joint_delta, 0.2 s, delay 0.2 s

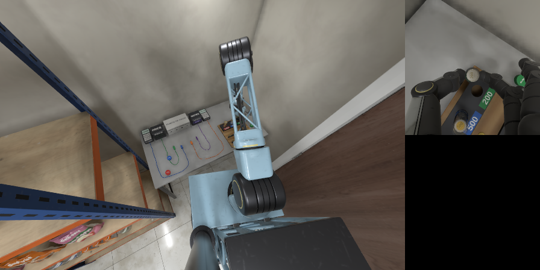R joints -1 61 -18 105 25 -12 100, 762 -252 883, 38 -38 -84, -66 -75 4, 22, tips 0 -24 175, 30 95 177, 0 21 177, -30 103 173. Torso joints 690. Base. Camera 8 193 1827, 52 -7 -85, -14 -99 0

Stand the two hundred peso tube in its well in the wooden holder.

R547482554560446436481485t500516494i500500500m500475490r500505496 B500500500
